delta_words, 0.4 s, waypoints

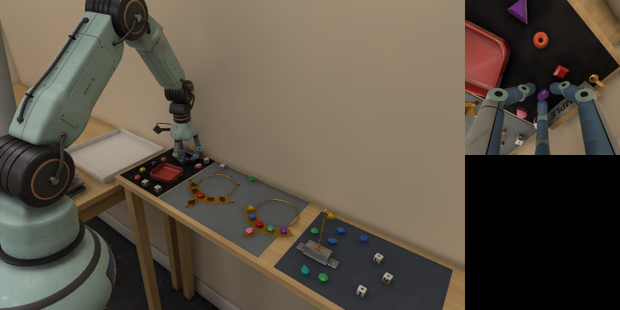R -165 594 997, 2 100 2, 49 -2 87, 28, tips 0 -22 146, 19 11 146, -19 11 146. Camera 608, 0 50 86, 100 0 0

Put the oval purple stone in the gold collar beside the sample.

R right 1 down 4 away 1 ccw 1 close 13t500505500i495497500m506497500
